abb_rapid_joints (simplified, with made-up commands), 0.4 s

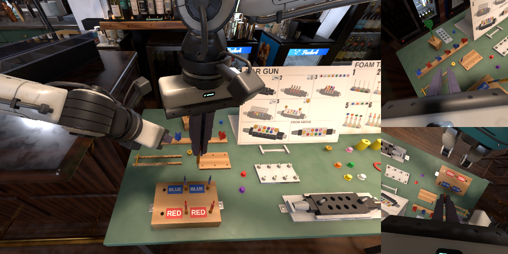R joints 131 14 -110 102 -52 76 59, 370 -14 1079, 1 0 -100, -31 95 0, 6. L joints 123 39 -125 130 61 -48 77, 472 84 998, 54 -28 -79, -46 -89 0, 17. Torso joints 377. Base. Camera 152 1 1351, 72 1 -69, 2 -100 0
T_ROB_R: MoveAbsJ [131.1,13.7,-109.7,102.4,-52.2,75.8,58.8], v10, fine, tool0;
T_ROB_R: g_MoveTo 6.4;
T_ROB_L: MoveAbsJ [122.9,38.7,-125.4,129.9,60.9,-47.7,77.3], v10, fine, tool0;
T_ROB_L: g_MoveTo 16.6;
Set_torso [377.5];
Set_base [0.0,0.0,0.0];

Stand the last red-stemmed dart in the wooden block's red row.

T_ROB_R: MoveAbsJ [135.4,3.6,-107.3,104.9,-46.6,69.8,80.2], v300, fine, tool0;
T_ROB_R: g_MoveTo 0.1;
T_ROB_L: MoveAbsJ [121.3,30.6,-125.2,107.1,100.0,-61.3,58.5], v300, fine, tool0;
